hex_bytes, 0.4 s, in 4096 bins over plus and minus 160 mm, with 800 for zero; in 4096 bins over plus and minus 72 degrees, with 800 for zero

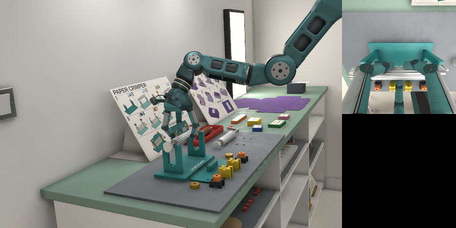R 9 303 1137, 0 100 0, 86 0 51, 31, tips 0 -20 151, 18 10 150, -26 15 153. Base. Camera 1277, -1 19 98, 100 7 0

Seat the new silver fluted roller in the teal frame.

7FE808A11800800800E45800800800800800800800800800800800800
